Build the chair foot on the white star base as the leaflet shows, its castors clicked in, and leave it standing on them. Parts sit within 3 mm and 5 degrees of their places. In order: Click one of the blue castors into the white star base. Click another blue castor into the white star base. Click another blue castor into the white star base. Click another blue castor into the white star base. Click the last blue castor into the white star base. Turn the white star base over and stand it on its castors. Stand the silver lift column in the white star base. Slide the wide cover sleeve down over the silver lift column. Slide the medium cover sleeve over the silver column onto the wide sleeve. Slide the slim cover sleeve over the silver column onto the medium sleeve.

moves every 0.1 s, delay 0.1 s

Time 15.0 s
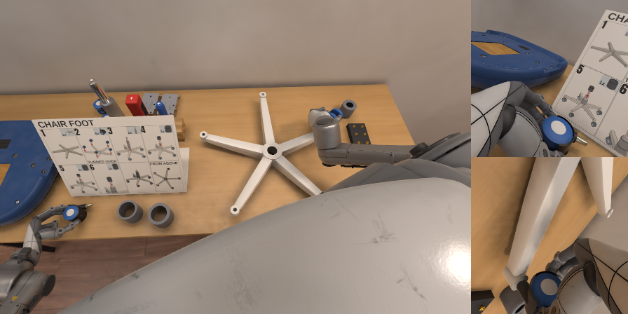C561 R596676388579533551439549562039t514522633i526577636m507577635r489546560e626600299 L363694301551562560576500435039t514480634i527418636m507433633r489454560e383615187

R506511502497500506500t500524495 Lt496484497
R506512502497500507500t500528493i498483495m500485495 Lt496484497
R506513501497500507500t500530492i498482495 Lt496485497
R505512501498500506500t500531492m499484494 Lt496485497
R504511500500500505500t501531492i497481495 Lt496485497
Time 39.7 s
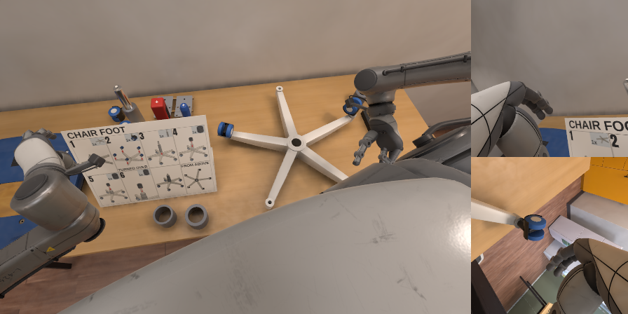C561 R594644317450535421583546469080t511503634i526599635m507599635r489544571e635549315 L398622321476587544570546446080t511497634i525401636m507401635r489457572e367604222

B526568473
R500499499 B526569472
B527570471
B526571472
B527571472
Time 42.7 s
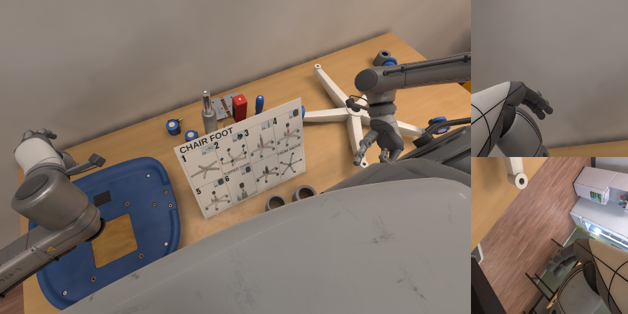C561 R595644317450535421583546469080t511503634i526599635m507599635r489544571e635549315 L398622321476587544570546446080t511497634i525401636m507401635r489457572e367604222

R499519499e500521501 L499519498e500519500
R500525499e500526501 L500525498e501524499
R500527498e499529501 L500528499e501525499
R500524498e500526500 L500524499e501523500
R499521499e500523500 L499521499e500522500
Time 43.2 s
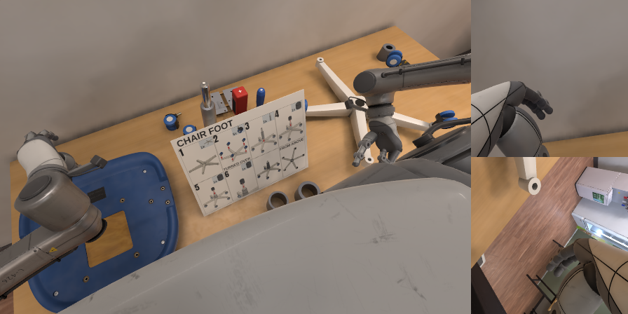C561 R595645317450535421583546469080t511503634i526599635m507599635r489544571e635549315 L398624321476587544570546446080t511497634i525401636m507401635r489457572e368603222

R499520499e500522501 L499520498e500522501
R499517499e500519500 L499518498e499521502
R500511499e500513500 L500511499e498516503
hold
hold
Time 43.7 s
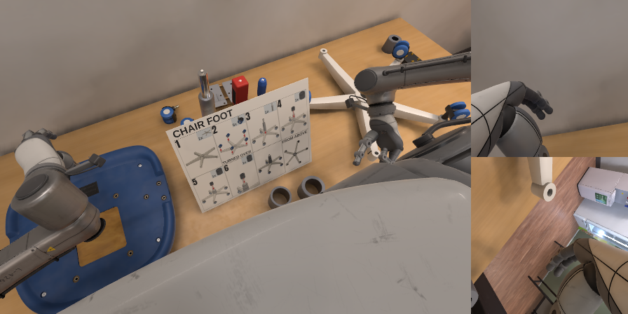C561 R595643317450535421583546469080t511503634i526599635m507599635r489544571e635548315 L398622321477587544570546445080t511497634i525401636m507401635r489457572e367604222

hold
hold
hold
L505507511500500499500t499504500i500496500m500497500
L512513526500501496500t499507500i500493500m500493500
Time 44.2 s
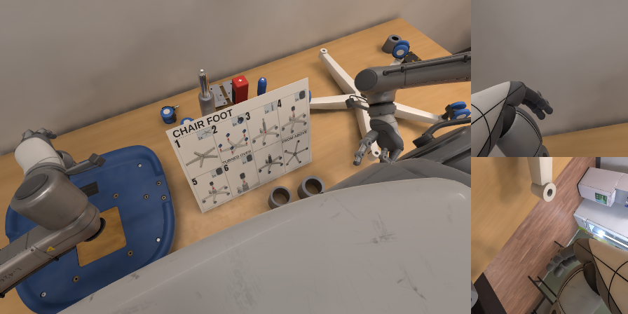C561 R595643318450535421583546469080t511503634i526599635m507599635r489544571e635549316 L399623323477587544570546446081t511498634i525400636m507400635r489457572e368605224

L519518541499503492500m500494500e515513534
L522521550499504489500e516510539
L524523554499504486500e518509540
L524522555499505485500
L524522554499506484500
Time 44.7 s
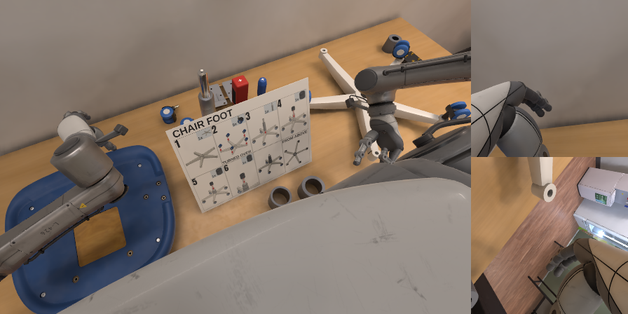C561 R595643317450535421583546469080t511503634i526599635m507599635r489544571e635548315 L411635348497591542574530440093t510504634i526394636m507395635r489457572e378610242

L524524554499505484500e521505536
L524527553499505484500e522503536
L524528553499505484500e525502535
L522531550499505485500e527503533
L521534545499504486500e528503530
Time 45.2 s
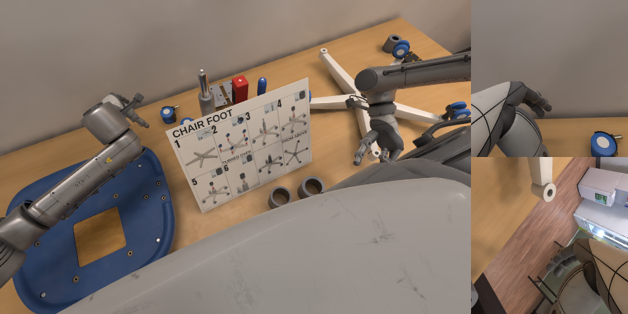C561 R595644317450535421583546469080t511503634i526599635m507599635r489544571e635548315 L425649376526589537573507432093t510504634i526394636m507395635r489457572e390612260

L516533532500503490500e525505522
L511527519e521505514
L505516507
L501505501
hold
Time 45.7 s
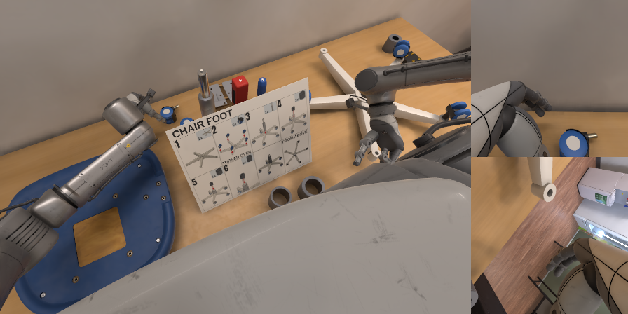C561 R595643317450535421583546469080t511503634i526599635m507599635r489544571e635548315 L431661386534587536572500430093t510504634i526394636m507395635r489457572e398614267

hold
L504510504500500499500t500499500i500501500m500502500
L509520509t501496500i500505500m500505500
L511524510t501493500i500508500m500509500
L509522509t502490500i500510500m500510500
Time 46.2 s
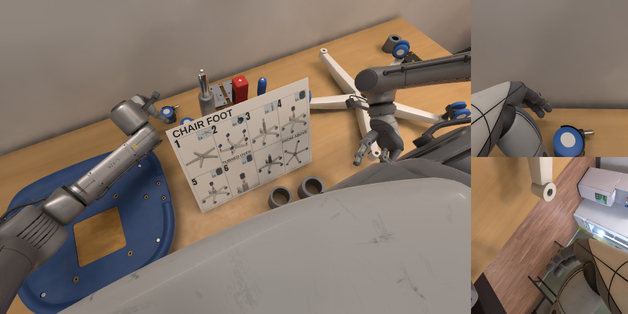C561 R595643317450535421583546469080t511503634i526599635m507599635r489544571e635548315 L434667389535587535572499430084t510500634i525399636m507400635r489457572e404616269

L507518506t502490500i500510500m500511500
R499498498 L506513504t502489500i500510500m500511500
L503507502t502490500i500510500m500511500
Lt502490500i500511500m500511500
Lt502490500i500511500m500510500
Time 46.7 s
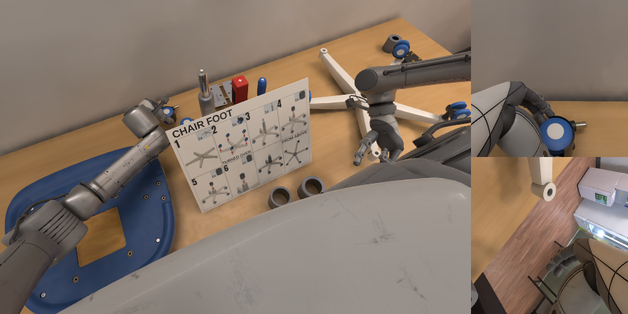C561 R594643317450535421583546469080t511503634i526599635m507599635r489544571e635548315 L436674391535587536572499430051t513484634i525416636m507418635r489457572e410617271

Lt502491500i500505500m500505500
Lt500503500i500500499m500505500
Lt501488498i499509498m500506498r500500498
Lt502472492i498518496m500512495r500500497
Lt504459486i498523494m499516493r500500497
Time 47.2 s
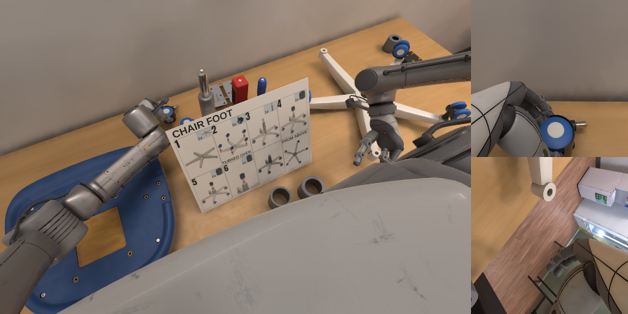C561 R594643317450535421583546469080t511503634i526599635m507599635r489544571e635548315 L436674391535587536572500430036t514476633i526420635m507430633r489457570e410617271

Lt503464487i498524494m499512495r500500497
Lt504462486i497528492m499510497r500500497
Lt502469490i497526493m500502501r500500497
Lt501478494i497519496m501497503r500499497
L500498499t500482496i497517497m501495504r500499497
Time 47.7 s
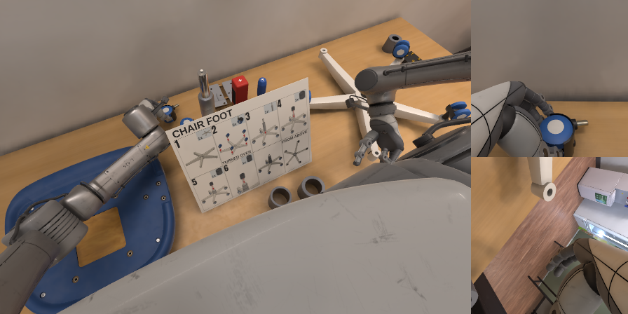C561 R594643317450535421583546469080t511503634i526599635m507599635r489544571e635548315 L436674391535587536572500430030t515474633i527419636m506437630r489457566e410617271

Lt500486497i497516497m501493504r500499497
Lt499490498i497515497r500499497
L499498499t499493499i498514498m500494502
Lt499493498i498516497m500498500r500499498
Lt499489498m500503499r500498499
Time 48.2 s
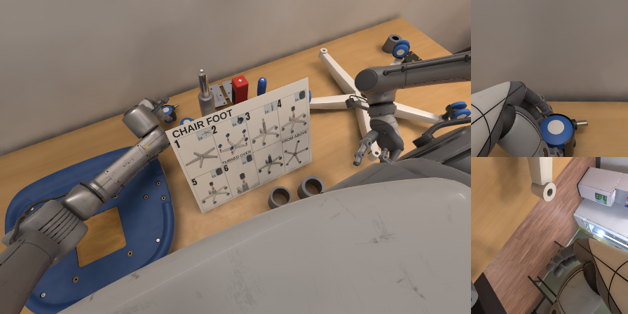C561 R594643317450535421583546469080t511503634i526599635m507599635r489544571e635548315 L436674391535587536572500430036t514476634i526420636m507429634r489455561e410617272

L500492499t500485497i498515497m500504498e496496502
L500480499t500479495i498516496m500506498e491493502
L499467499500502503500t501478495i498517496e486488504
L498456500499506508500t501476494i498519496m499505499e481481509
L497453502499511513500t501474493i497521495e478475513
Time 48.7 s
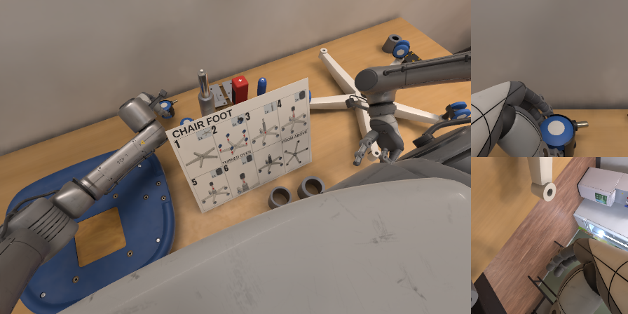C561 R594643317450535421583546469080t511503634i526599635m507599635r489544571e635548315 L436662391532588534569503428033t514476634i526421636m507434633r489453560e404613273

L497455503499515518500t501473492m499505498e478471516
L496459503499517520500t501476494i498519496m500503499e479469515
L495461502500518521500t500479495i498517496m500502499e480469514
L494463502502518521500t500482496i498516496m500500501e481470511
L494465502504518521500t499485497i498515497m500498501e482472508
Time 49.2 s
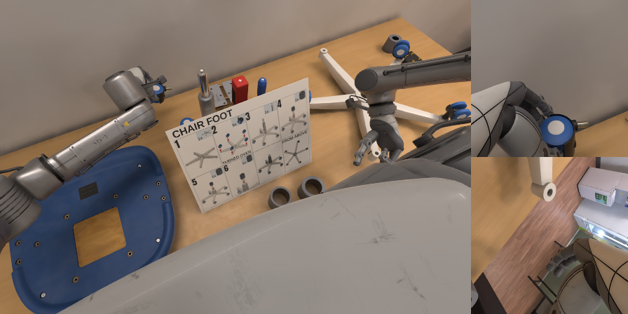C561 R594643317450535421583546469080t511503634i526599635m507599635r489544571e635548315 L433642393508595529541523412032t514476634i526420636m506435632r489453560e393598279

L494465502505518521500t499487497i498514497
L494467501506518520500t499488498m501497501
L494466501507518519500t499489498i498513497
L492465501508517519500t499488498i498515497
L492462501510517518500t499486497m500501500e481475497
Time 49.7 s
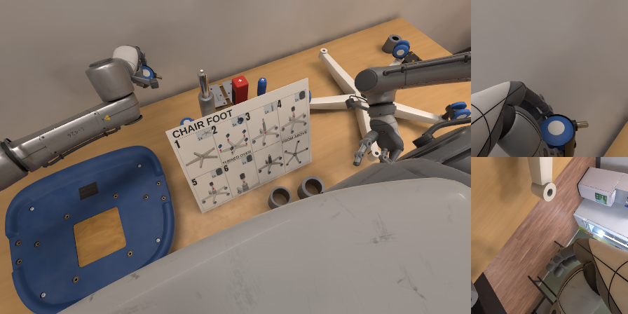C561 R595643317450535421583546469080t511503634i526599635m507599635r489544571e635548315 L429624395484590541499542409034t514476634i526420636m507432633r489453560e383585280

L491460501511517517500t499483496i498516496m499503499e480474495
L491462501509514513500t499483496
L492465501505508507500t499483496
L495476500502503502500t499481496i498517496
L498487500t499480495m500502499
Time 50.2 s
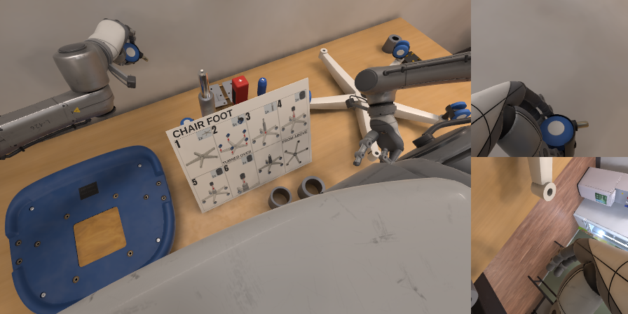C561 R595643317450535421583546469080t511503634i526599635m507599635r489544571e635548315 L425606397477580556473550418033t514477634i526421636m506434633r489453560e375574278

Lt499480495i498518496m500503499
Lt499480495m500502499
Lt499480496
Lt499481496
Lt499481496i497517496m500501500
L499499498t499482496i497516496
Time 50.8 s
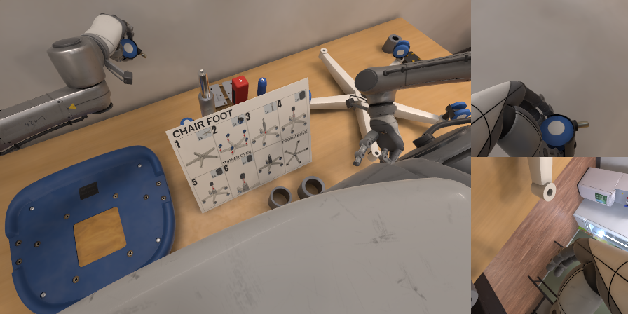C561 R595643317450535421583546469080t511503634i526599635m507599635r489544571e635548315 L425606397477580556473550418033t514476634i527421636m506434632r489453560e375574278

Lt498483496
Lt498484496m500500501
L500499498t498484496
Lt498483496i498517496
Lt498483496
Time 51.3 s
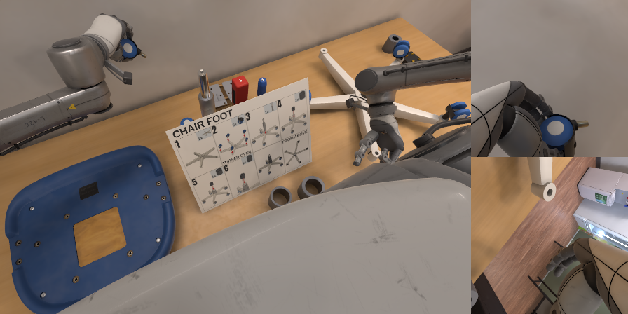C561 R595643317450535421583546469080t511503634i526599635m507599635r489544571e635548315 L425606397477580556473550418033t514477634i526421636m506435633r489453560e375574278

Lt498482496 B500497500
Lt498483496 B499493500
Lt498483496 B498487500
Lt498483496m500499500 B498481500
Lt497483496 B498475500
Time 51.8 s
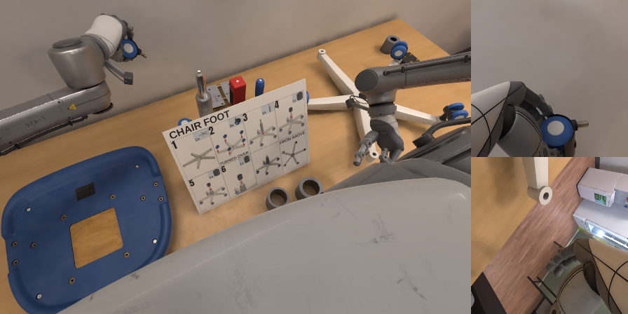C561 R595643317450535421583546469080t511503634i526599635m507599635r489544571e636548315 L425606397478580556474551418033t514477634i526421636m506435633r489453560e376574278

Lt497483496 B497470500
Lt497482496 B496465500
Lt497481496i498518496m500501500 B496460500
Lt497480496 B495456500
Lt497480496 B495451500
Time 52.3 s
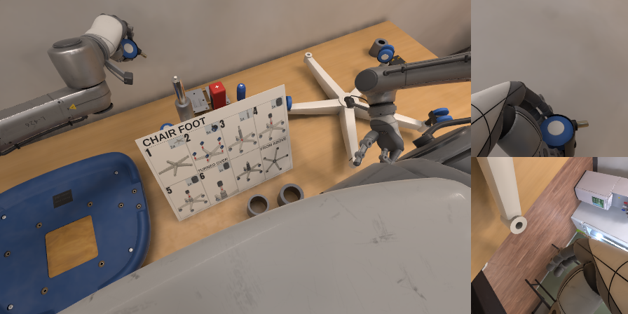C561 R595643317450535421583546469080t511503634i526599635m507599635r489544571e636548315 L425606397478580556473550418033t514476634i526421636m506434633r489453560e375574278

Lt497481496 B494447499
Lt497483496i498516496m501500500 B494443499
Lt496486497i498515497m500499501 B494441500
Lt496487497i498514497m500498501 B494437500
Lt496487497 B493434500
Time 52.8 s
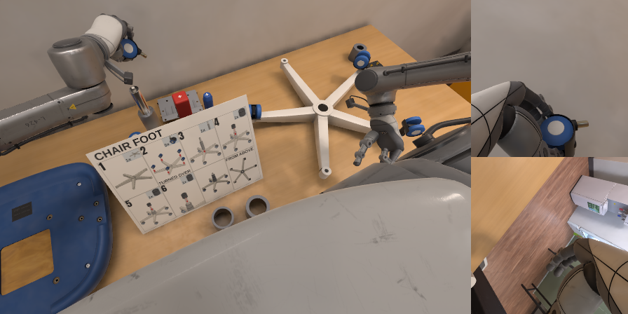C561 R595643317450535421583546469080t511503634i526599635m507599635r489544571e636548315 L425606397477580556473550418033t514476634i526420636m507434634r489453560e375574278

Lt496488497 B492432500
Lt496487497i498516497 B492431500
Lt498484497m500502499 B493430499
Lt498481496i498516496m500504498 B493429499
Lt498481496 B492428500
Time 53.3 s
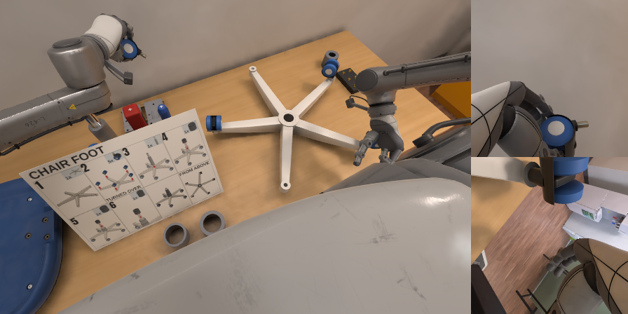C561 R595643317450535421583546469080t511503634i526599635m507599635r489544571e635548315 L425606397477580556473550418033t514477634i526421636m507434633r489453560e375574278

Lt497482496m500501500 B492428500
Lt497483496m500499500 B493428500
Lt497483496 B493430499
Lt497483496 B493431500
Lt498482496m500501500 B493434500
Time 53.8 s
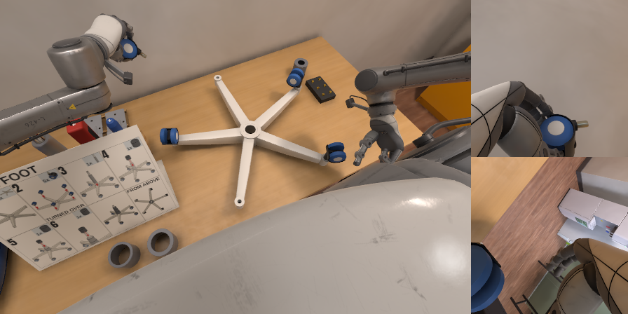C561 R594644317450535421583546469080t511503634i526599635m507599635r489544571e635548315 L425606397477580556473550418033t514476634i526421636m507434632r489453560e374574277

Lt498481496i498517496m500502500 B493435500
Lt498480495 B493438499
Lt497480496i498518496 B494440499
Lt497481496i498517496 B494445500
Lt497482496i498516496m500500499 B494448500
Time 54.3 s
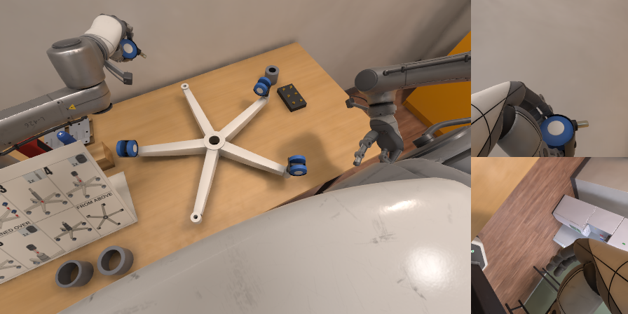C561 R594644317450535421583546469080t511503634i526599635m507599635r489544571e635548315 L424606397477580556473550418033t514476634i526421636m507435633r489453560e374574277

Lt497484497i498515497m500499500 B495453500
Lt497486497i498514497 B496457500
Lt498486497 B496462500
Lt498486497 B496466500
Lt498486497 B497472500
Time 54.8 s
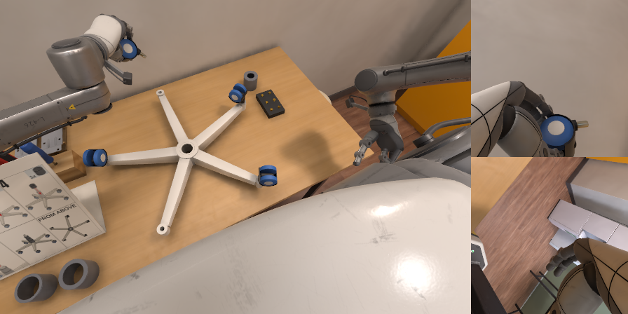C561 R594643317450535421583546469080t511503634i526599635m507599635r489544571e635548315 L424606397477580556473550418033t514476634i526420636m507434633r489453560e374574277

Lt498485497i498515497m500501500 B498477500
Lt497485497 B498483500
Lt497485497 B499488500
Lt497485497i498516496m499500500
Lt497486497i498515497m500499500
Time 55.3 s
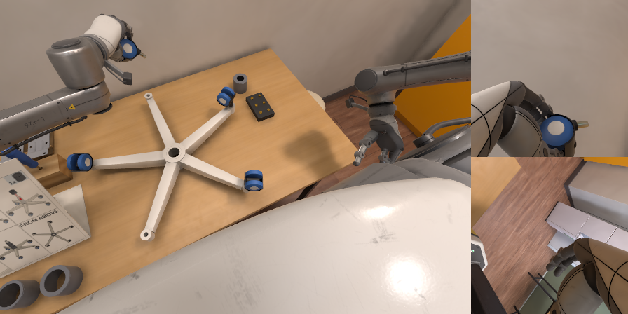C561 R594643317450535421583546469080t511503634i526599635m507599635r489544571e634548315 L424606397477580556473550418033t514476634i526420636m507434633r489453560e374574277

Lt496486497
Lt496486497
Lt497485497m500501500
R501500499 Lt497485497
Lt497485497
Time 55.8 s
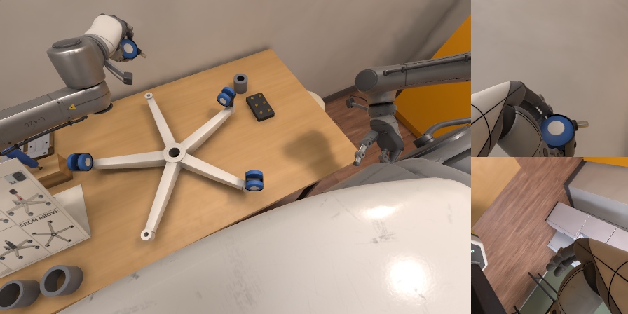C561 R595643317450535421583546469080t511503634i526599635m507599635r489544571e635548315 L425606397477580556473550418033t514476634i526420636m507434633r489453560e375574278

Lt496485497
Lt496486497
Lt496486497m500499500
Lt496487497
L499502499500500501500t497487497i499514497
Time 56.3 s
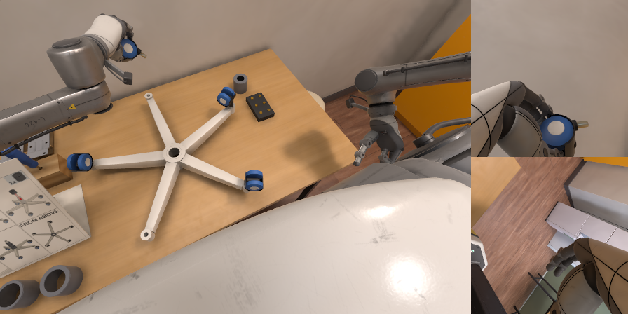C561 R595643317450535421583546469080t511503634i526599635m507599635r489544571e635548315 L425606397477580556473550418034t514476634i526420636m507433633r489453560e375574278

L498514501500499505500t497486497m500501500
L496528503499499510500t497484497i498516497
L496537503499498518500t497483496i497516496m500502499
L496539504499497525500t496483496i497517496e521511516
L498538503498496529500t496484496i498516496
